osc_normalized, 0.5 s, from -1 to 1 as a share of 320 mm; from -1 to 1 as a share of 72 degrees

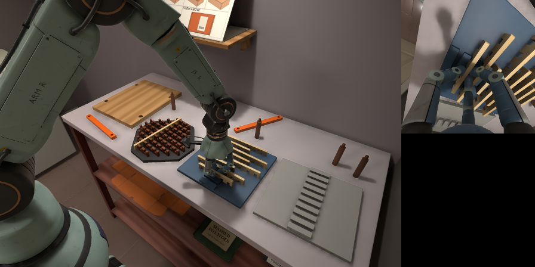R 415 -189 887, 0 0 -100, 100 -1 0, 7, tips 0 -14 146, 7 6 146, -10 7 145. Camera -14 -469 1455, 61 48 -63, 60 -80 -3

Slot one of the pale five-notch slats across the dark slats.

[0.011, 0.070, 0.086, 0.000, 0.000, 0.070, 1.00, 0.000, 0.011, -0.005, -0.004, -0.010, -0.005, 0.004, -0.006, -0.002]
